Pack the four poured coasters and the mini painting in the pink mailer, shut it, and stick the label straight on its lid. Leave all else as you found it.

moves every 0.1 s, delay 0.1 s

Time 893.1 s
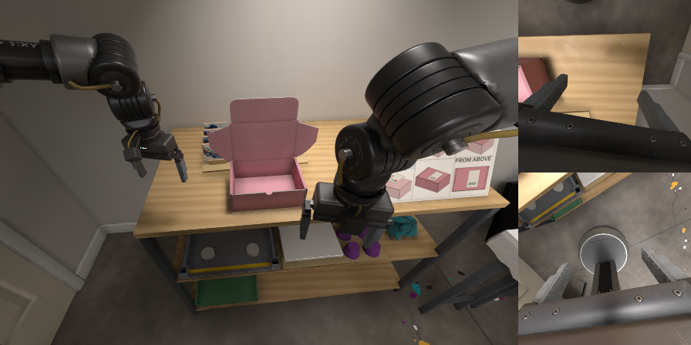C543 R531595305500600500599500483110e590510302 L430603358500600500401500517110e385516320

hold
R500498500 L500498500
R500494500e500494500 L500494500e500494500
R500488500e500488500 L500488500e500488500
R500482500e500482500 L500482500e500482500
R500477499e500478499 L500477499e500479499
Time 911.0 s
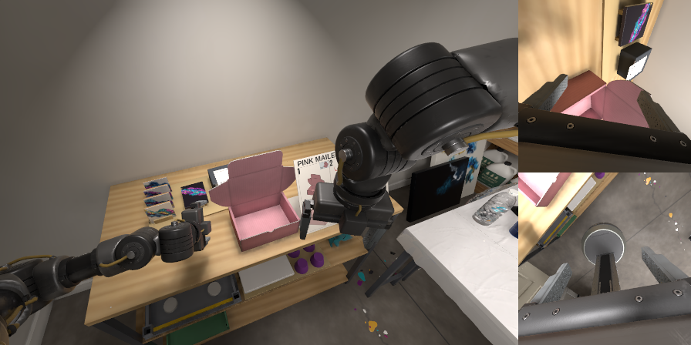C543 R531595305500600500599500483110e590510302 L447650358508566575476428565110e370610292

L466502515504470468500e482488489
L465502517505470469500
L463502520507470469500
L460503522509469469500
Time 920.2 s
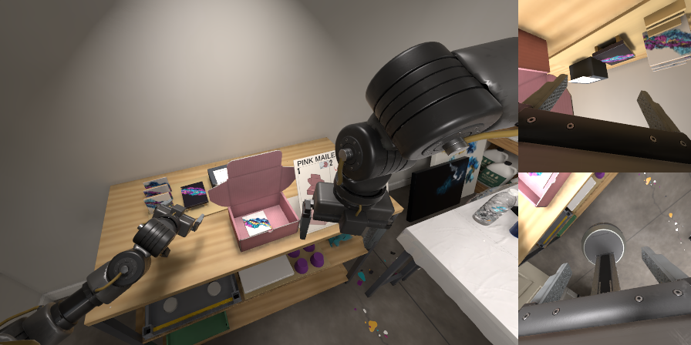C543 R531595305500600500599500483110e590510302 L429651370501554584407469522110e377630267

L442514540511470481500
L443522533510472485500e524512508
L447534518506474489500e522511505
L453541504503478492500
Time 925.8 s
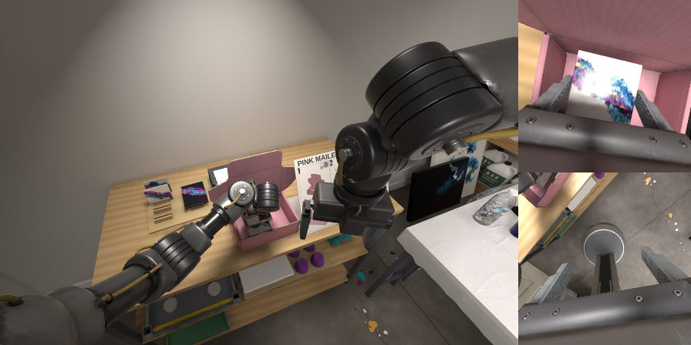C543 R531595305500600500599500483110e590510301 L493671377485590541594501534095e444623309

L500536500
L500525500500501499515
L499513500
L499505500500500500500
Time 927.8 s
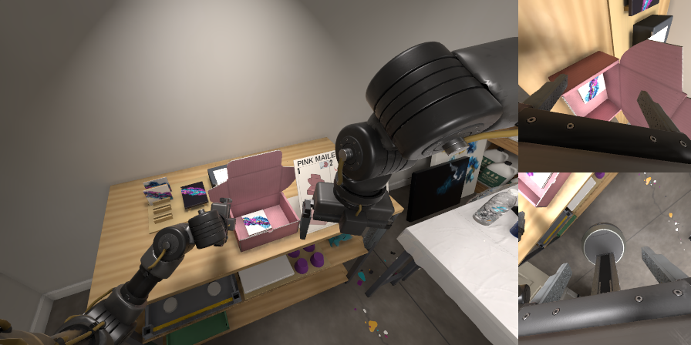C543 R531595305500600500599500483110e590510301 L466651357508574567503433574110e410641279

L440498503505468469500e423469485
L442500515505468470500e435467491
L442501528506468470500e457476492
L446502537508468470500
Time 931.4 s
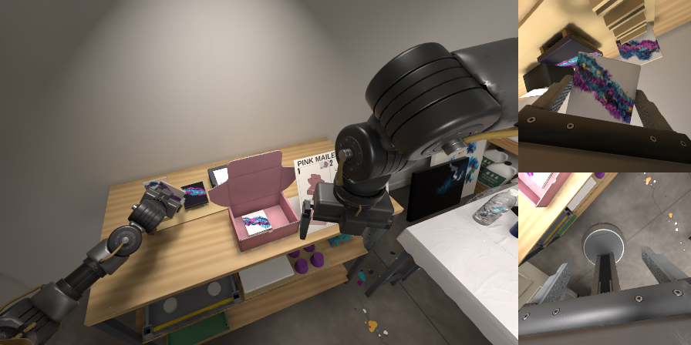C543 R531595305500600500599500483110e590510301 L413653387492553585419447525095e378627275

L534498465490529532500
L534498465491529533500
L534498467492530533500
L535498469493530532500
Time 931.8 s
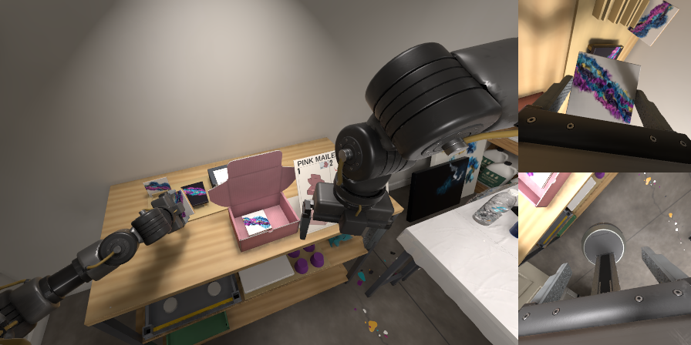C543 R531595305500600500599500483110e590510302 L427652373498561579465425557095e370620277

L536498470494530532500
L539498470495531532500
L542498474496532531500e522513515
L547498479498532531500e539527508
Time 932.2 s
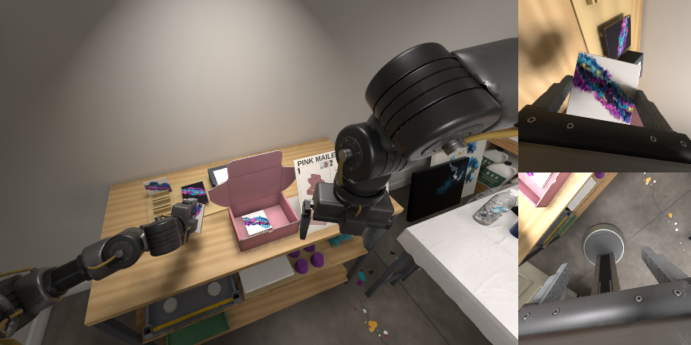C543 R531595305500600500599500483110e590510302 L443650359503567574532429563095e372618284

L551501488499531531500
L555503496499531532500
L556502509501529532500
L557506516501528533500
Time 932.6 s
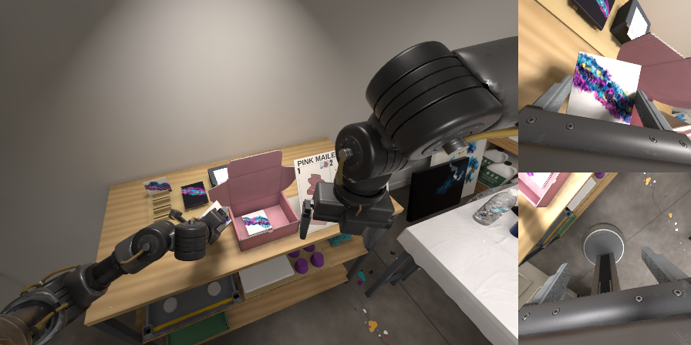C543 R531595305500600500599500483110e590510302 L461651356505569572577451542095e387627288

L557506523501527534500
L558512523498524534500
L559515522497522534500
L554517519497518531500
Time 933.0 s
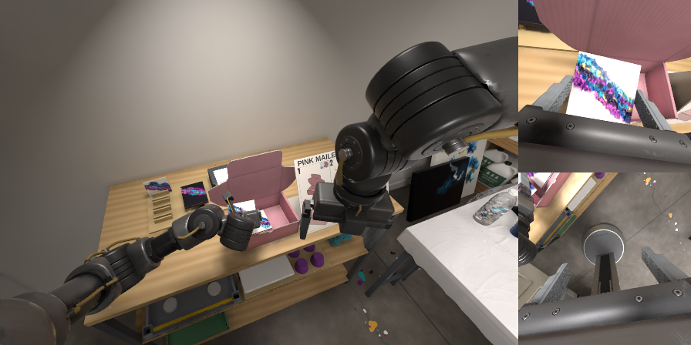C543 R531595305500600500599500483110e590510301 L484654365498569572599494509095e412626304

L534512511498510519500
L513505504499504507500
hold
hold
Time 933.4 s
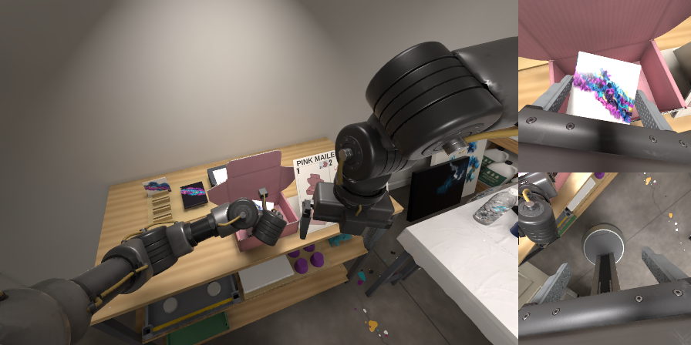C543 R531595305500600500599500483110e589510301 L496658369491569571598518495095e430620313

hold
hold
L502500500
L502500500
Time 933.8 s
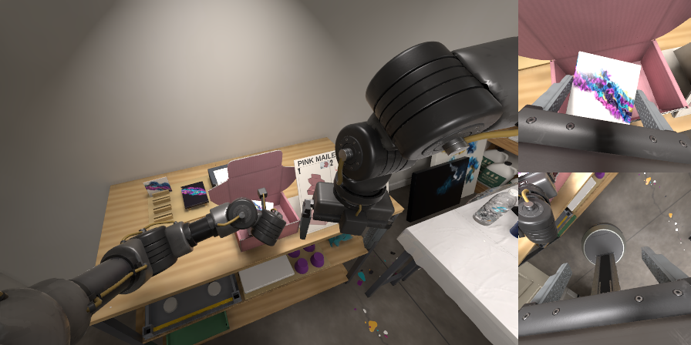C543 R531595305500600500599500483110e590510301 L496659369491569571598517495095e431620313

L501500500
hold
hold
hold
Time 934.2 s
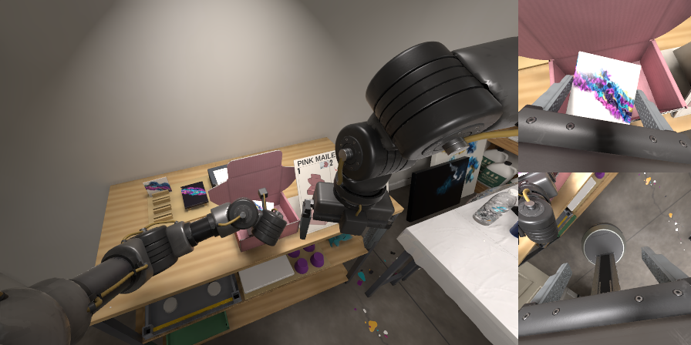C543 R531595305500600500599500483110e590510301 L496659369491569571598517496095e431620314

hold
L498504507494491495500
L494509514489481490500
L492513517486476488500
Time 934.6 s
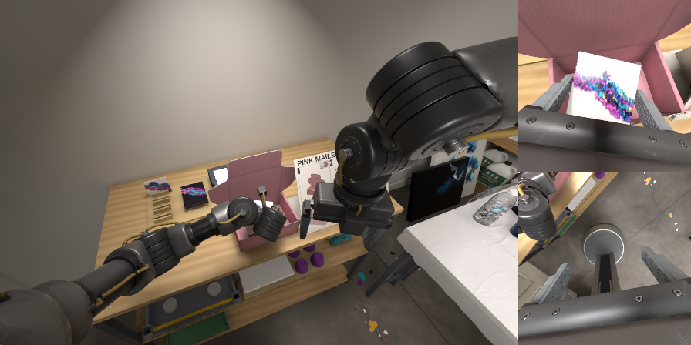C543 R531595305500600500599500483110e590510302 L496660371489574567599513503095e432621313

L493514517486477488500
L495520513488481490500
L496527510492486492500
L498535505496492496500
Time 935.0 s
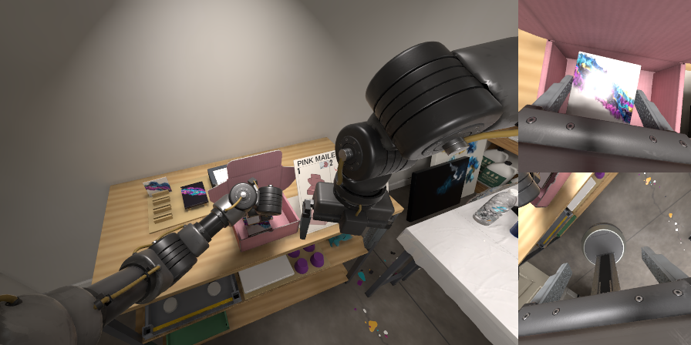C543 R531595305500600500599500483110e590510301 L493667377483586548595502530095e441623309

L499539502
L499534500
L499523500500500499515
L500512499
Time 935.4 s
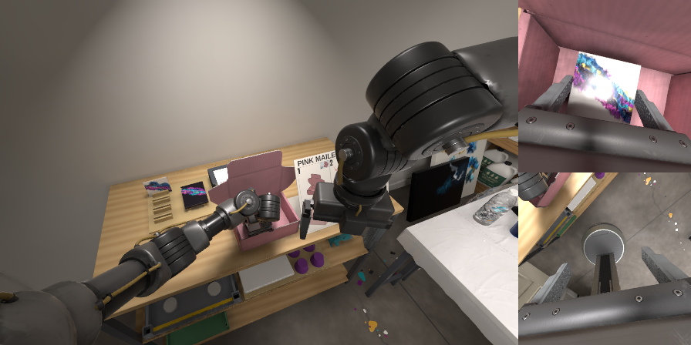C543 R531595305500600500599500483110e590510301 L493681378483588545594501535095e441621312

hold
hold
L500496500
L501477500
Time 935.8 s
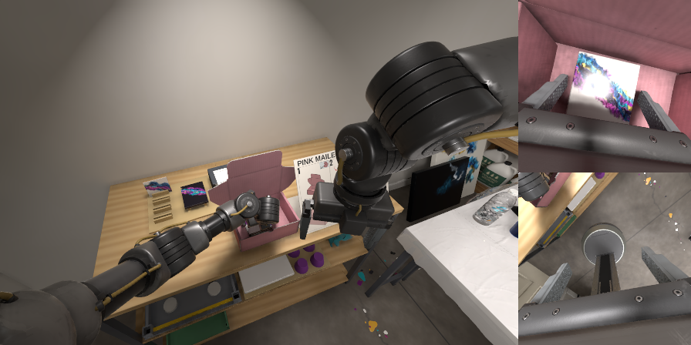C543 R531595305500600500599500483110e590510301 L493682378483588545594500535110e441621312

L501455499
L499445497502497497500
L495450493505493493500
L489463485510485484500
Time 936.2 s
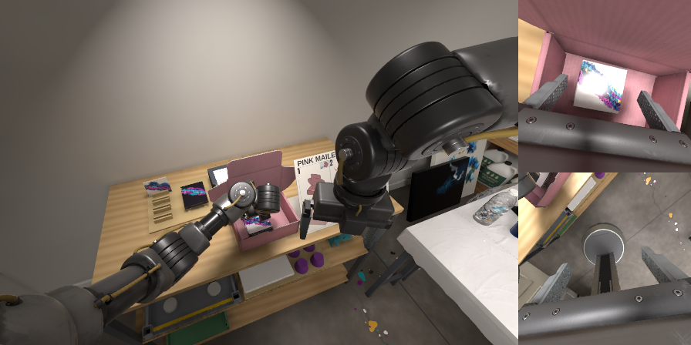C543 R531595305500600500599500483110e590510301 L493666377485588546593496537110e442623309

L482475477514477476500
L473482470515472471500
L465483467514471469500
L457485468511470468500
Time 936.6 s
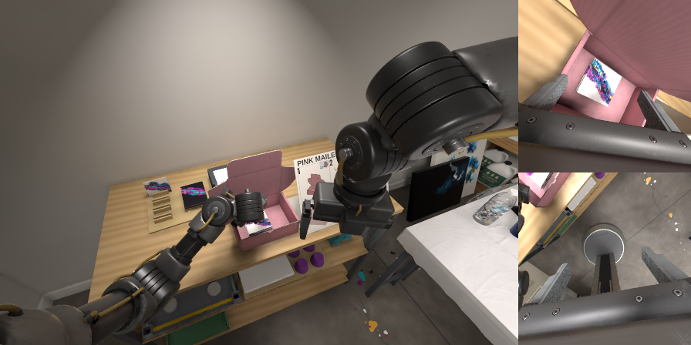C543 R531595305500600500599500483110e590510301 L485655367498581558570460559110e432634297

L450488471509469468500
L444491477507468468500
L439493483506468468500
L435496495505468469500
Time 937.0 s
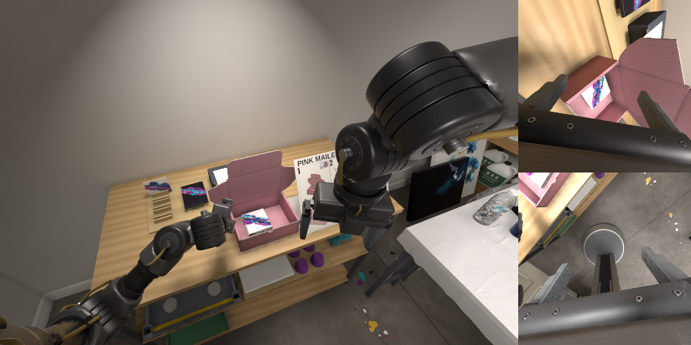C543 R531595305500600500599500483110e590510301 L461651357505572569508431572110e399637279

L435499508504468470500
L439501524505467470500
L443503536506467470500
L447502545508468471500
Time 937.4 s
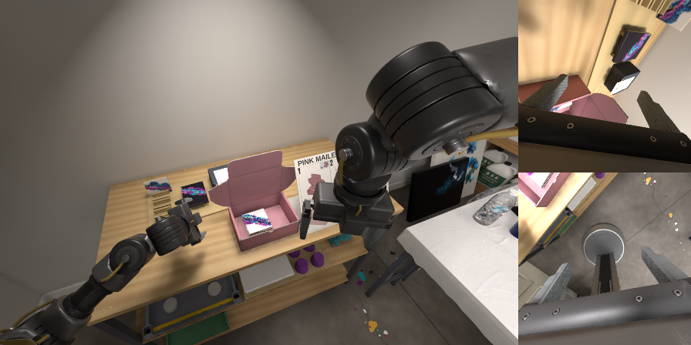C543 R531595305500600500599500483110e591510302 L437651365502566575448437557110e382632271

L451503549508470471500
L453502552510471472500
L455503555511471472500
L456503556511472474500
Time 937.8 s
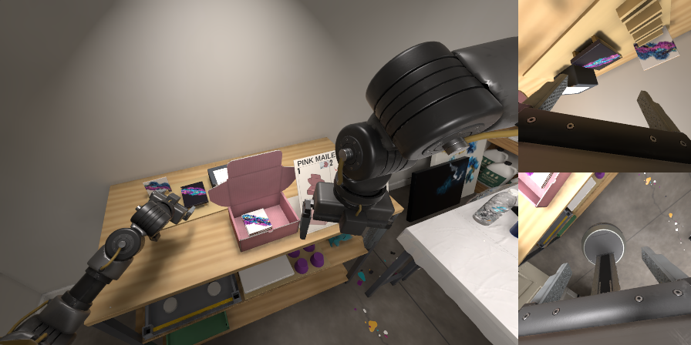C543 R531595305500600500599500483110e590510301 L420652383496558581413458526110e385634270

L457504554511473477500
L455509551509474480500
L454516545507474482500
L453530527503476486500
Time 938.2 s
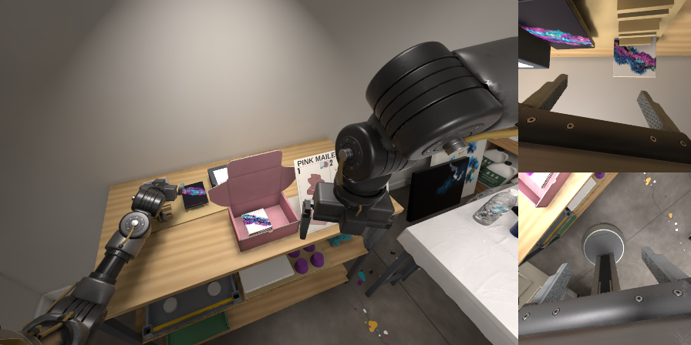C543 R531595305500600500599500483110e590510301 L399656406480551584402490483110e399635283

L457540509500479490500
L473531499499488494500
L491513498
L500502499500499500500
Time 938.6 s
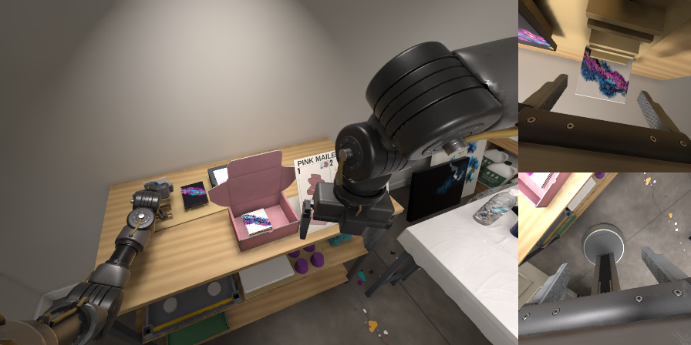C543 R531595305500600500599500483110e590510301 L387667409470553579407501464110e403635287

L502500500
hold
hold
hold
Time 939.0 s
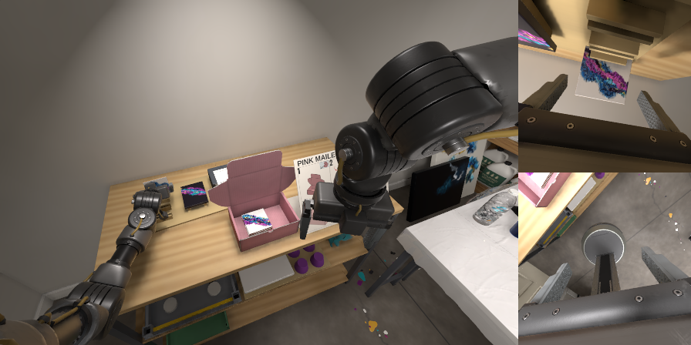C543 R531595305500600500599500483110e590510301 L388667409469553579407500464110e403635288

hold
L499499500
L499499500
hold
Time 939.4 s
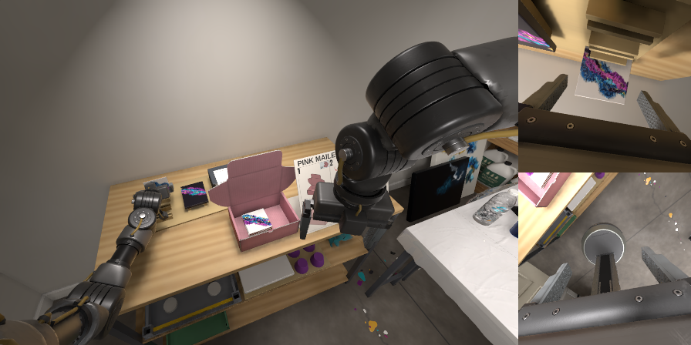C543 R531595305500600500599500483110e590510302 L388667409469553579407500464110e403635288

hold
L494507511500501500500
L489515522500502500500
L488518526
L492517521499501500460
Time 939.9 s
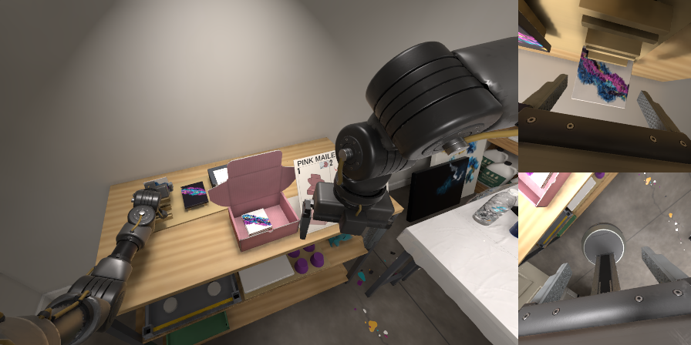C543 R531595305500600500599500483110e590510302 L385670413470553579406500465110e404632293

L496511512500500500460
L499503504500500500460
L501500499500500500460
L500498499500500500460
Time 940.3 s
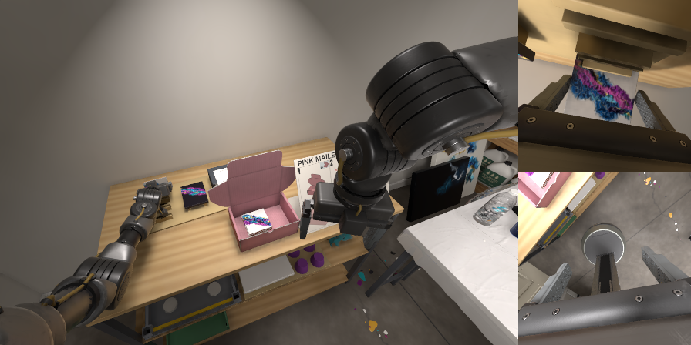C543 R531595305500600500599500483110e590510301 L383675418471553579406500465096e406628299

L500500500500500500490
L500497500500500500490
L500481500500500500490
L503464498500502501500
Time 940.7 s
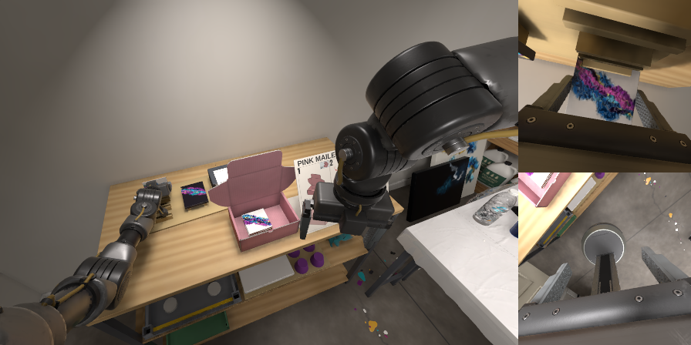C543 R531595305500600500599500483110e590510301 L383674419471553579406500465095e406628299

L518456490500510509500
L536460479499520518500
L547469469496527525500e467507464
L548478462493530529500
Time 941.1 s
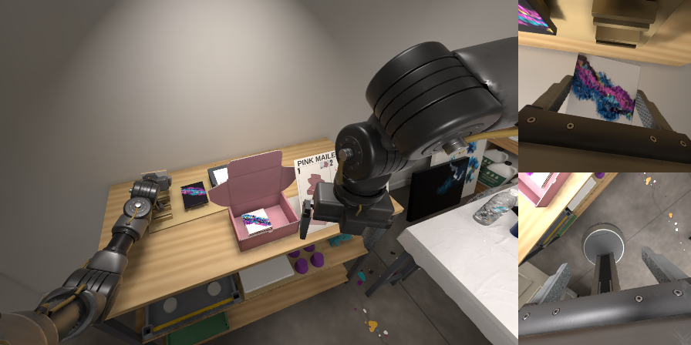C543 R531595305500600500599500483110e590510301 L390659415475551583403489478095e400631292

L544488458490531531500
L539495457488530532500
L536497457488530534500
L534499458489529534500
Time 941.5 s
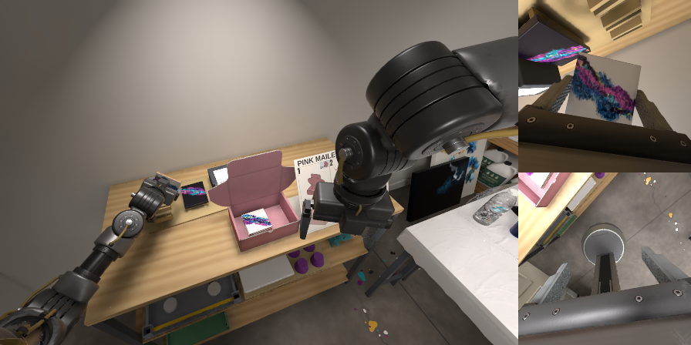C543 R531595305500600500599500483110e590510301 L409652396489554584421445525095e381628279

L532500459489529534500
L532499460489529533500
L532499461490529533500
L534498461491530534500
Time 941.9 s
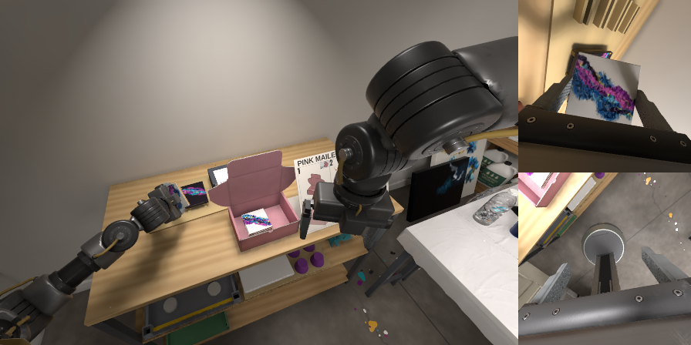C543 R531595305500600500599500483110e590510301 L420652382494560579462425554095e373623278

L537498462492530533500
L540498464494531533500
L544498466495533532500
L547498470496533531500
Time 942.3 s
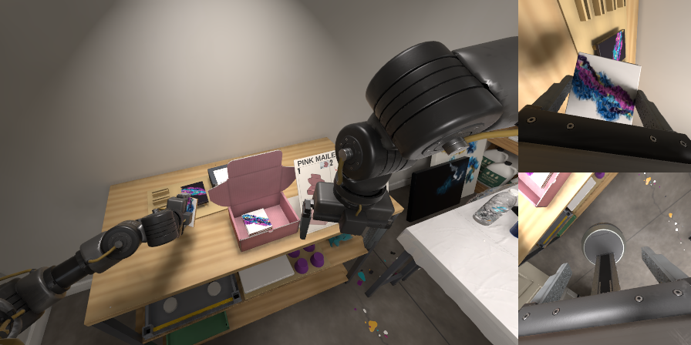C543 R531595305500600500599500483110e590510301 L434650366497566575523427565095e371618283

L556500477497533531500
L562500489499532531500
L566502504500531531500
L566506515501528531500
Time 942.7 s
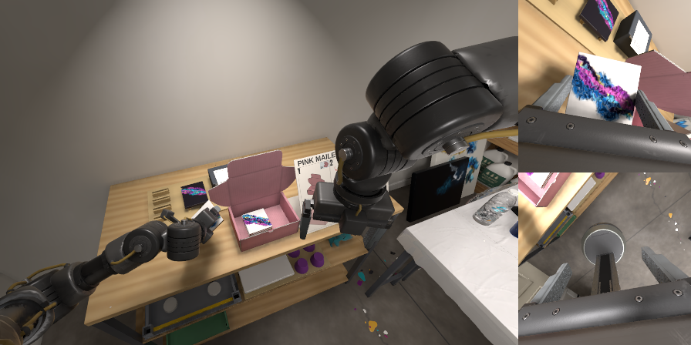C543 R531595305500600500599500483110e591510302 L455650357501568574577452543095e385625290

L565508523501525532500
L562511525501522532500
L561516522499518530500
L555518519498514528500
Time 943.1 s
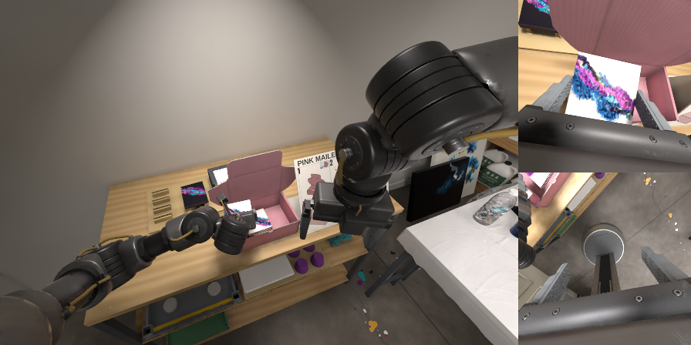C543 R531595305500600500599500483110e590510301 L484654365497566575600497507095e418620312

L536513511498508518500
L514505504
hold
hold
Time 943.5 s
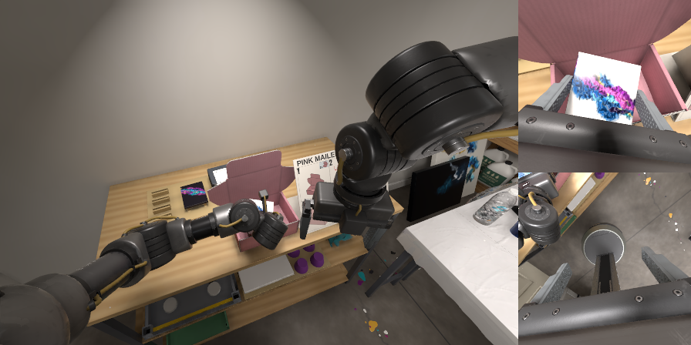C543 R531595305500600500599500483110e589510301 L496658369490565575598519497095e429617316

hold
hold
hold
L502501500
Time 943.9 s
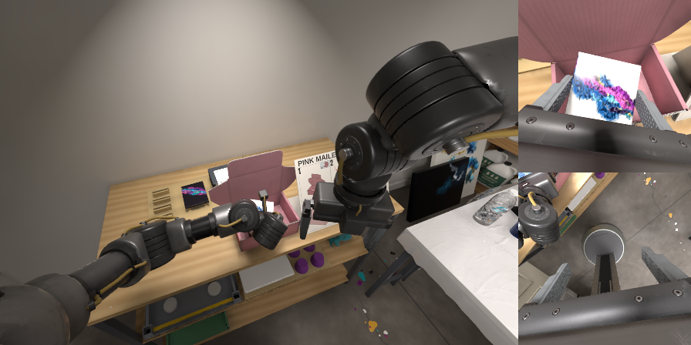C543 R531595305500600500599500483110e591510301 L496658369490566575598518497095e430617316

hold
hold
hold
hold
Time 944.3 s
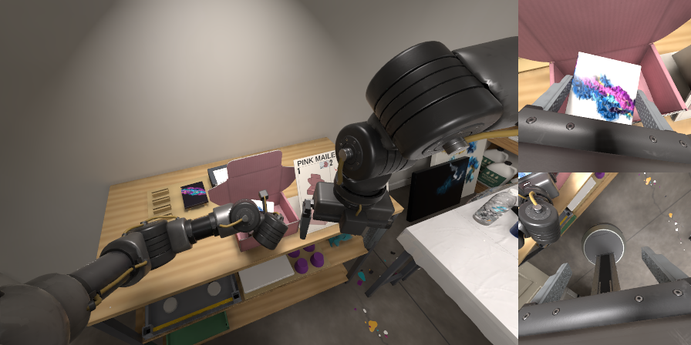C543 R531595305500600500599500483110e590510301 L496658369490566575598518497095e431617316

hold
L498505506494492495500
L494510513489483490500
L492513517486478487500
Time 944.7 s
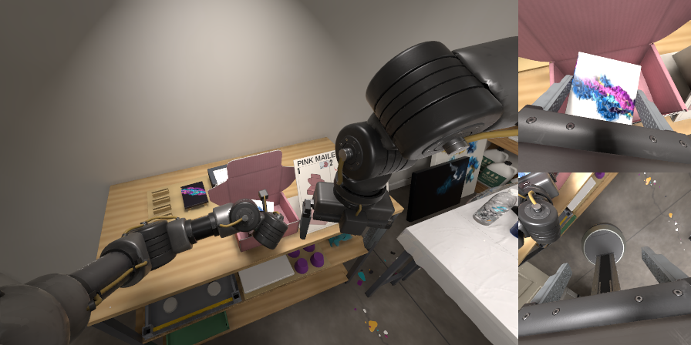C543 R531595305500600500599500483110e590510301 L496659371488570570599514503095e433620313

L492513517487478488500
L494519513488482490500
L496525510491486492500
L498532505495492495500
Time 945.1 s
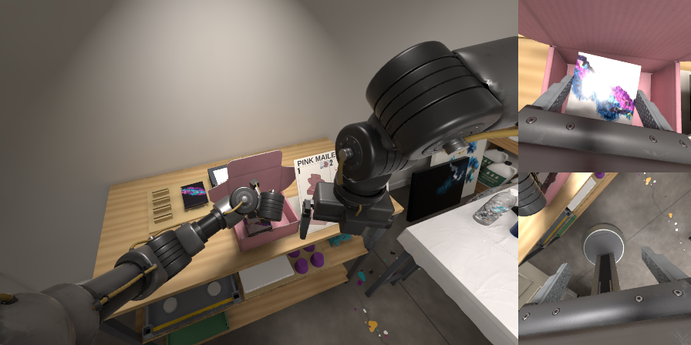C543 R531595305500600500599500483110e590510301 L493665376483582554596503526095e439622311

L499535502
L499531500
L499522500500500500515
L500510500
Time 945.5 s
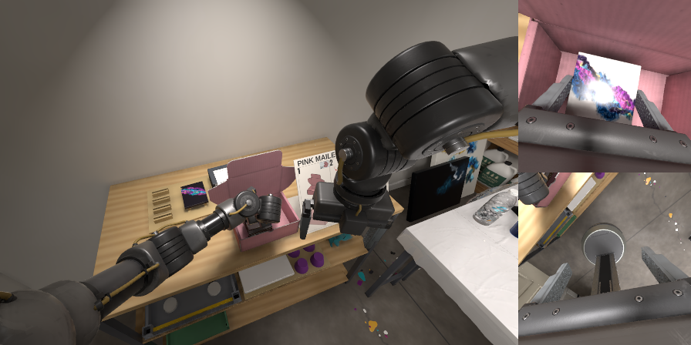C543 R531595305500600500599500483110e590510301 L493679378482585549594501533095e440620313

hold
L500502499500500500500
hold
hold
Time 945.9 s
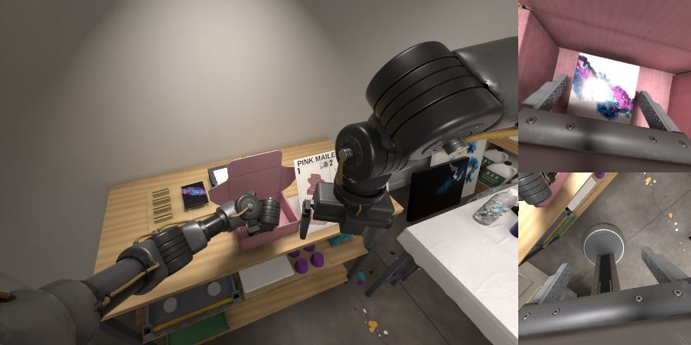C543 R531595305500600500599500483110e590510302 L493681378482585549594500534110e440620313

L500496500
L501475499
L500453498501501499500
L495444492504504499500
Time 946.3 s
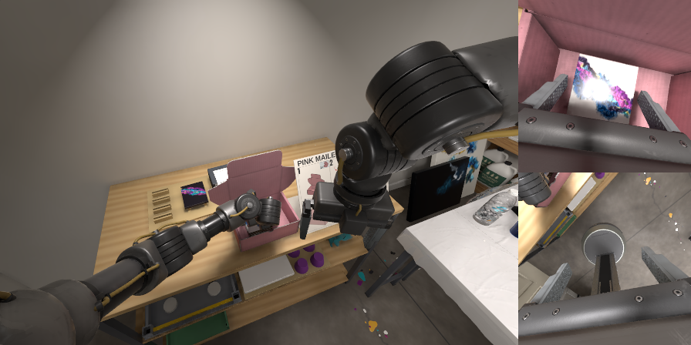C543 R531595305500600500599500483110e590510301 L493678378482585549594500534110e440621312

L486450484508508499500
L473460472513512500500
L461469464515515502500
L450479462514515506500
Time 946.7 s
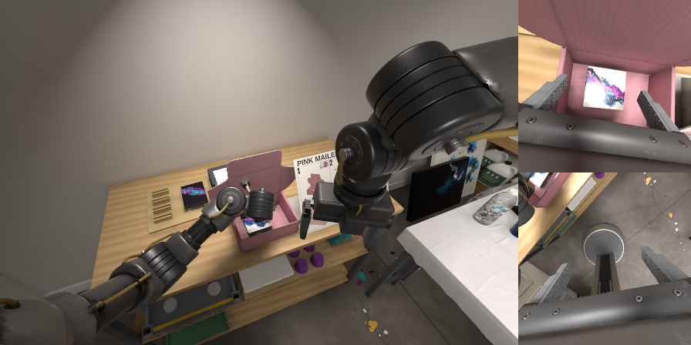C543 R531595305500600500599500483110e590510301 L488658372490580559597495523110e433629304

L442484467512514510500
L436489474509512513500
L433493482506509514500
L432497497503505514500
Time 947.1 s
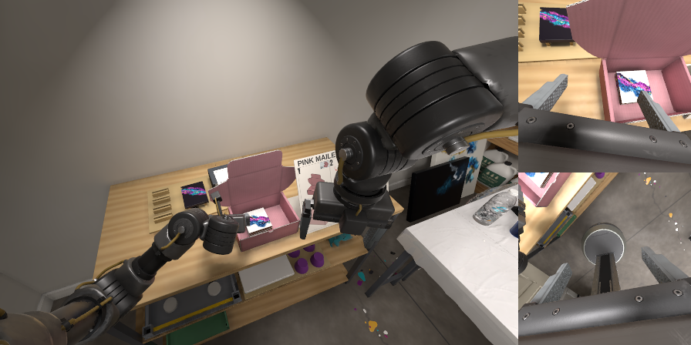C543 R531595305500600500599500483110e591510302 L466650359495568573600504503110e408634291

L432500511500502513500
L436503528498498510500
L445506539497496506500
L453507550497493502500
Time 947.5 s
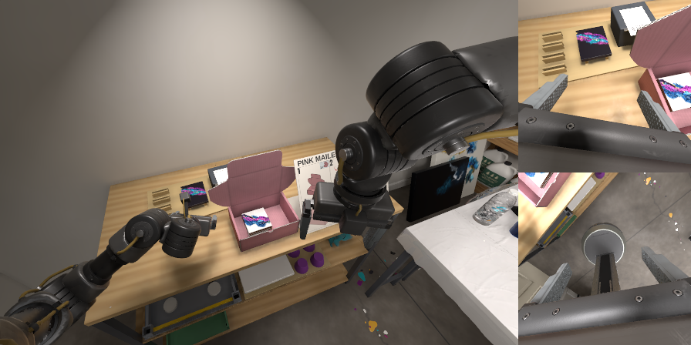C543 R531595305500600500599500483110e591510302 L437650365485565574598522500110e383622293

L458508556497491498500
L464508559498489495500
L471508560499488492500
L477509563499487490500
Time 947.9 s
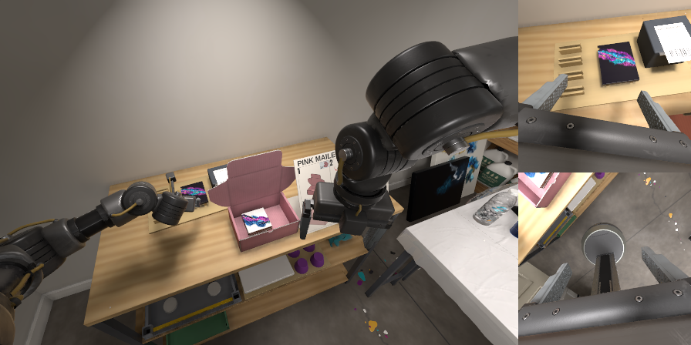C543 R531595305500600500599500483110e590510301 L421654387477568570597519513110e376603307

L485512562498486489500
L505521556497487487500
L523528545496489487500
L524522525497494492500
